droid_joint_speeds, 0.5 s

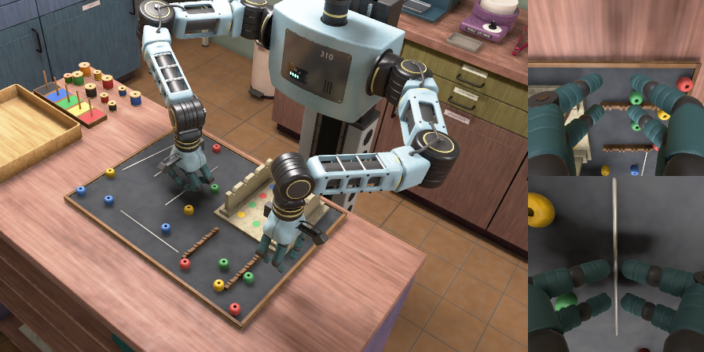R joints 98 33 -109 98 -85 75 -26, 470 -108 19, 0 0 -100, 0 -100 0, 9, tips 18 -13 109, 19 13 109, -19 12 109, -19 -12 109. L joints 89 41 -84 78 -92 96 37, 558 235 101, 0 0 -100, 100 0 0, 26, tips 19 21 131, 19 -21 131, -19 -21 131, -19 21 131. Torso joints 685. Base. Camera 1174 576 949, -62 -41 -67, -61 79 8

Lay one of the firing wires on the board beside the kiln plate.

[-0.04, -0.01, -0.02, -0.02, -0.03, -0.03, 0.00, 0.92, 0.000, 0.000, 0.000, 0.000, 0.000, 0.000, 0.000, 0.000, 0.000, 0.000, 0.000, 0.000, 0.00, 0.00, 0.00, 0.00, 0.00, 0.00, 0.00, 0.77, 0.000, 0.000, 0.000, 0.000, 0.000, 0.000, 0.000, 0.000, 0.000, 0.000, 0.000, 0.000, 0.000, 0.000, 0.000, 0.000]
